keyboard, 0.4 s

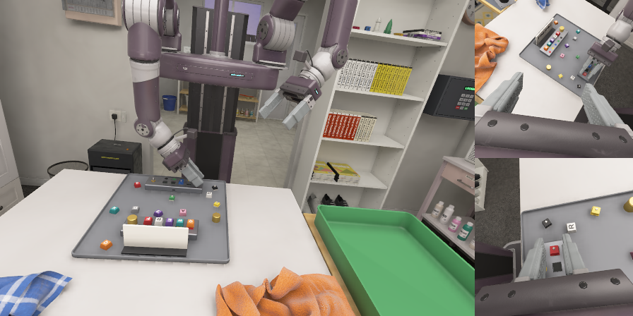R -76 389 706, 67 74 5, 7 0 -100, 29. L 120 147 644, -59 73 -34, -49 1 87, 94. Base. Camera 433, 5 39 92, 99 -13 0

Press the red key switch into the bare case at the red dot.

R> a1 r7 w1 L> w1
